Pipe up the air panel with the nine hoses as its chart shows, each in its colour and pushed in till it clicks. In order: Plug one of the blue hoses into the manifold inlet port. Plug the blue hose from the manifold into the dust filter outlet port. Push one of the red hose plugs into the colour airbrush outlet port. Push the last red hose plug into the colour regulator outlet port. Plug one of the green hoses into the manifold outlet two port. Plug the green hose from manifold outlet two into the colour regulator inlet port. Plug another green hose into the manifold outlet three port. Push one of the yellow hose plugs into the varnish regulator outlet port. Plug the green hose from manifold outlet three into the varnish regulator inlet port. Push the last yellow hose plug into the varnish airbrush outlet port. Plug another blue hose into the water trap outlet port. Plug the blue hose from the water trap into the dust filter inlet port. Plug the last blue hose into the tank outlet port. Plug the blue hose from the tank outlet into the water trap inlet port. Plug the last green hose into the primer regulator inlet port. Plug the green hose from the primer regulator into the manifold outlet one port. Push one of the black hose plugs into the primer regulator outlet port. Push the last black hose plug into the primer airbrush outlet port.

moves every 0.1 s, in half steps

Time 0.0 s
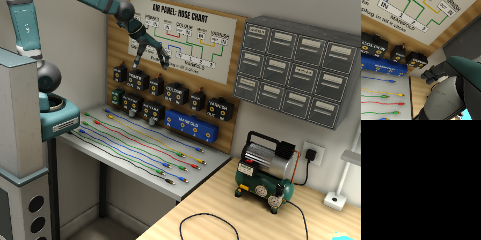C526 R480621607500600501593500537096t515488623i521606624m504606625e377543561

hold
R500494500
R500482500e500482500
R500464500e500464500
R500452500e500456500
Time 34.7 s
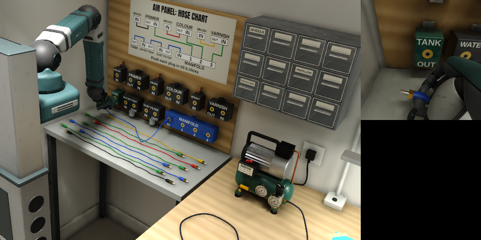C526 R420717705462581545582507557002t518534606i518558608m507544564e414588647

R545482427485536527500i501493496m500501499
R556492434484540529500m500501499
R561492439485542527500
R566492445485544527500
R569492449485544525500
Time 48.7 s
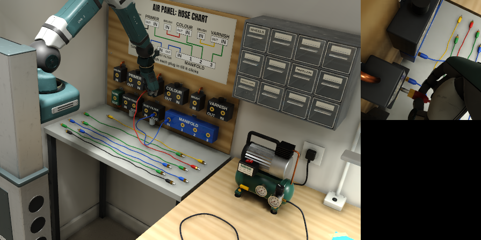C526 R476676678472576559559562448002t518534606i518558608m507544563e433553615

R506498510
R505500505
hold
R500500500
hold
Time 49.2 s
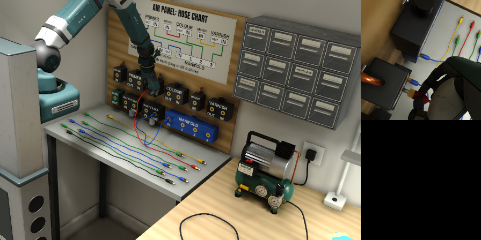C526 R477676679472576559559562448002t518534606i518558608m507544563e434553616

Rt501509496i502491495
R501500502498502501500t502516492i503485491m500500501
R501498502495502505500t503521487i505480486
R503498505
Rt503521487m500501499
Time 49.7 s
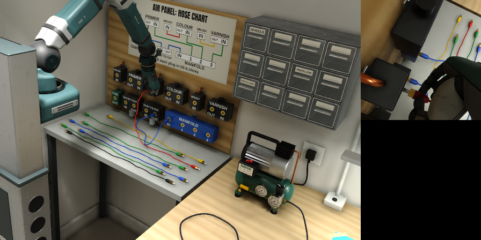C526 R477676679471577557557562446001t517535606i519557607m507544564e434554616

R503500503
R505500505
R509500513500502502500
R513498520
R516498525500502502500
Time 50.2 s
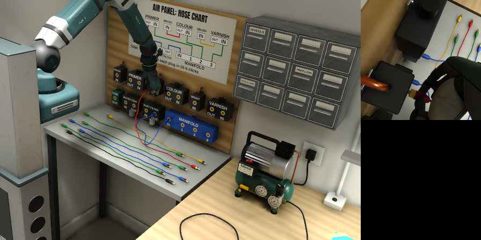C526 R478676681471577557556562445001t515536605i519557607m507545563e435555617

R516498527500504502500
R514498526
hold
hold
hold
R503498505
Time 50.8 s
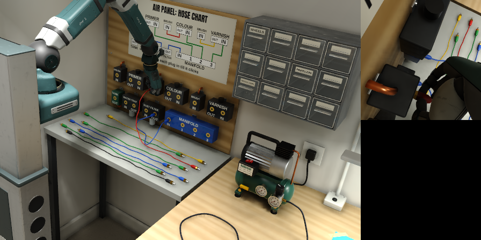C526 R479676682472577557554562443000t514536605i518557607m507545563e435557619

R499500498t505515492i503484491
R499500498t501506497i501494497
Rt499499500i500501500
Rt499497501i499503500
Rt499495501i499504499
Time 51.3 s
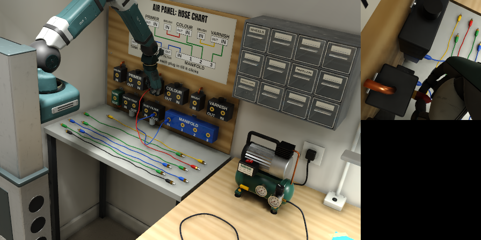C526 R479676682472577558554562444003t514535605i518559608m507545563e435556618

hold
Rt500498499i500502500
Rt502500499i500502500m500499505
Rt503500500m500498507
Rm500498507
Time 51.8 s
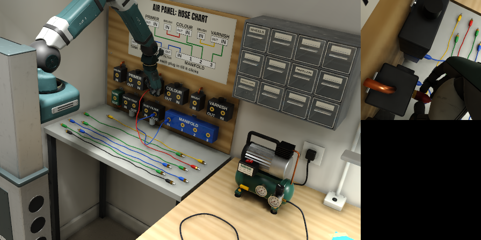C526 R479676682472577557554562444008t515531605i518563607m507544567e435556618

Rt502499501m500500506
Ri500501501m500500505
hold
R501496496t501498500i500502500
R504480483500504500500
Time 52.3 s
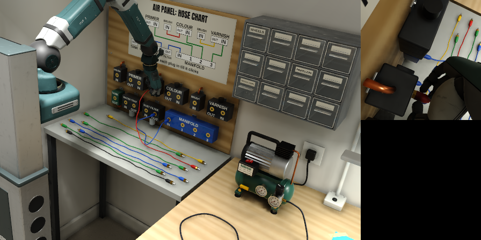C526 R479676682472577557555562444010t517529606i518565608m507543574e435556618

R505466464
R492468436500500498500
R482480417501492496500
R504500412501474488500
R534516416501458480500
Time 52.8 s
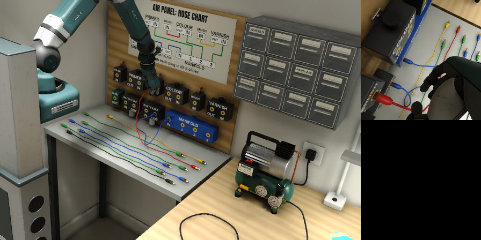C526 R478670667472577557559561446012t518528606i518566607m507543574e432546607

R550522424500454475500
R553520429496454474500
R554518433494454474500
R555518438491454471500
R557516440489454470500
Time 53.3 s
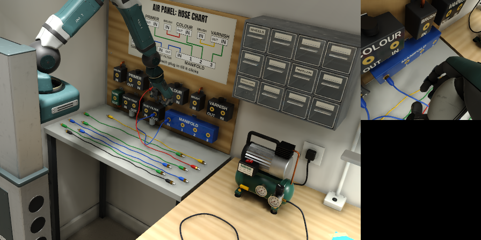C526 R491675647470586542588542478012t518528606i518566607m507543574e440547599

R554514442487456472500
R552512443485458471500
R551514445483458471500
R551514445481458470500
R549514446478458472500
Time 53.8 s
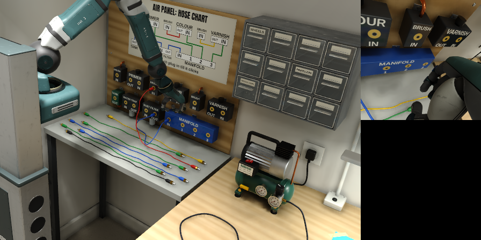C526 R507680629485598515598513517012t518528606i518566607m507543574e447550593

R547516446476460471500
R546518448474460471500
R544526447472462472500
R544534447472464472500
R544548449470464472500
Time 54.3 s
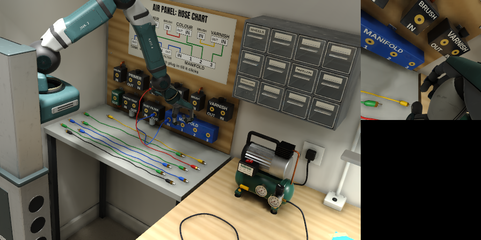C526 R521687614510599488586497551012t518528606i518566607m507543574e455556589

R542560449468466471500
R542576449466468473500
R540588450465470475500
R532590457471474478500
R525584467476480481500
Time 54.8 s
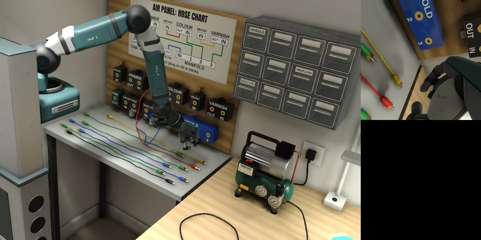C526 R532707600539586467567498575012t518528606i518566607m507543574e468577587

R516572479486488488500
R506556491495496495500
R500530498
R498510500500500500500
hold
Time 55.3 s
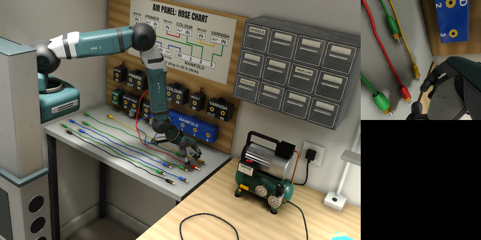C526 R535719597545581464563500578012t518528606i518566607m507543574e473589587

hold
R515510498
R528522495500502500500
R526526496
R513526497
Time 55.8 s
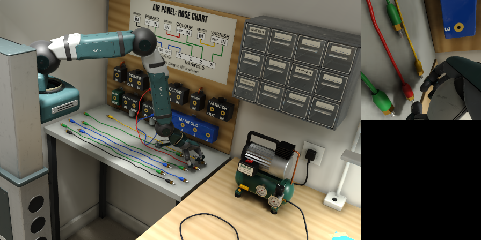C526 R539723597545581463563500577012t518528606i518566607m507543574e474594586

R504524499
R500522500
R493514504500498500500
R490504508
R482500512500496500500
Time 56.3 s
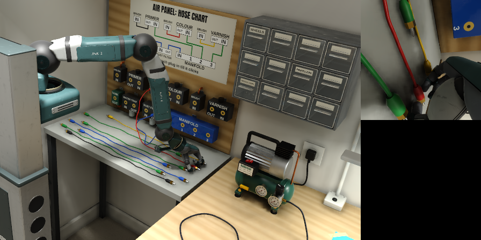C526 R538728597545581463563500578012t518528606i518566607m507543574e475598587

R480500513
R487500509500498500500i499500501
hold
hold
Rt500505500i500495500
